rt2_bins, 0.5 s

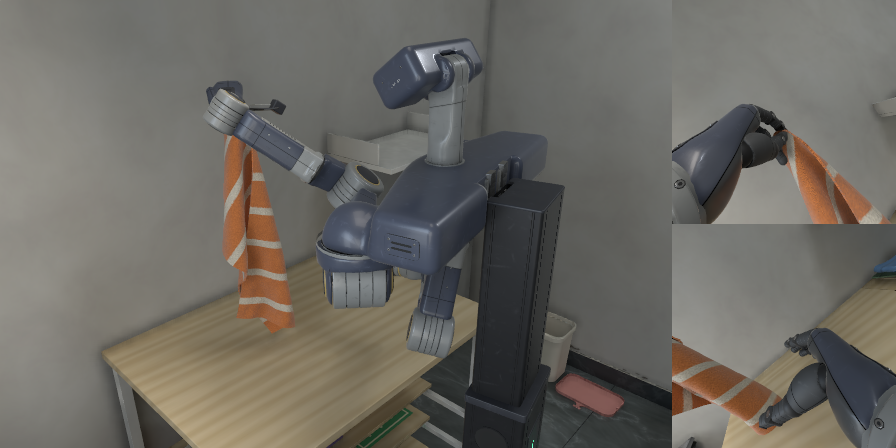R 411 -262 1031, 71 68 -18, 69 -72 1, 96, tips 15 -13 123, 21 106 124, 4 106 125, -12 107 121, -28 104 102. L 573 -55 1462, 51 -54 -67, -46 49 -74, 0, tips 20 -68 115, 20 -78 125, 5 -37 119, -13 -58 121, -28 -60 110. Base. Camera -340 880 1735, 52 -76 -39, -83 -56 -3

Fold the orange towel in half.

0 128 128 128 128 128 128 0 128 128 128 128 128 128 128 128 128 128 128 128 128 128 128 127 129 128 128 128 128 255 128 128 128 128 128 128 128 128 128 128 128 128 128 128 128 128 128 128
